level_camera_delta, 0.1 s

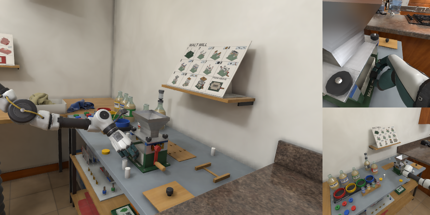R -93 427 870, 45 84 30, 56 -1 -83, 19, tips 15 31 124, 24 64 125, 6 64 125, -10 41 62, -21 40 56. Base. Camera 471, 2 22 98, 100 -8 0

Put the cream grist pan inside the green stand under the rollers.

R504499501500500500485t502520493i499490497m500489496r500500497l501500499 B500500500
